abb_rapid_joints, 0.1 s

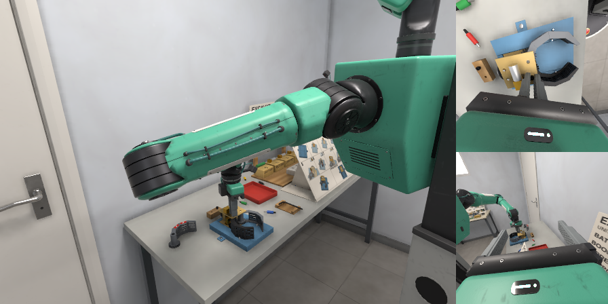R joints 51 45 -34 98 -44 66 -61, 582 -147 435, -7 100 -7, 100 7 5, 110. L joints 23 78 -51 131 -117 77 -44, 362 365 81, 0 -2 -100, -100 9 0, 9. Torso joints 705. Base. Camera -344 689 546, 87 -39 -30, -42 -91 -5
T_ROB_R: MoveAbsJ [50.5,44.9,-34.0,98.4,-44.0,65.8,-61.5], vmax, fine, tool0;
T_ROB_R: g_MoveTo 110.0;
T_ROB_L: MoveAbsJ [22.8,77.7,-50.7,130.8,-116.6,76.9,-43.7], vmax, fine, tool0;
T_ROB_L: g_MoveTo 8.7;
Set_torso [705.3];
Set_base [0.0,0.0,0.0];

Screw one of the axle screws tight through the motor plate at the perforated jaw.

T_ROB_L: MoveAbsJ [24.5,77.8,-52.4,130.7,-116.5,76.8,-72.5], vmax, fine, tool0;
T_ROB_L: g_MoveTo 0.0;
Set_base [-0.1,-0.2,0.0];
